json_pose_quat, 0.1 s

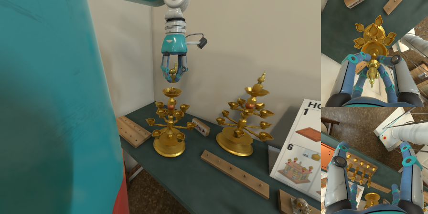R 276 -150 251, 0 0 -100, -8 100 0, 126, tips 0 -73 123, 72 0 123, 0 72 123, -72 0 123. L 349 387 328, 0 0 -100, 31 -95 0, 21, tips 0 16 122, 20 0 123, 0 -19 123, -16 0 123. Base. Head 60 28. Camera 122 79 417, 44 76 -47, 87 -50 0
{"right": {"position": [0.276, -0.150, 0.251], "rotation": [0.002, -0.042, 0.999, -0.001], "gripper": 0.126, "thumb": [0.000, -0.073, 0.123], "index": [0.072, 0.000, 0.123], "middle": [0.000, 0.072, 0.123], "ring": [-0.072, 0.000, 0.123]}, "left": {"position": [0.349, 0.387, 0.328], "rotation": [0.001, 0.987, 0.159, 0.000], "gripper": 0.021, "thumb": [0.000, 0.016, 0.122], "index": [0.020, 0.000, 0.123], "middle": [0.000, -0.019, 0.123], "ring": [-0.016, 0.000, 0.123]}, "base": [0.000, 0.000, 0.000], "head": [1.048, 0.492]}

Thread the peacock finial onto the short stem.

{"left": {"position": [0.349, 0.388, 0.327], "gripper": 0.007, "thumb": [0.000, 0.003, 0.116], "index": [0.001, -0.002, 0.113], "middle": [0.003, 0.003, 0.111], "ring": [0.002, -0.002, 0.113]}}
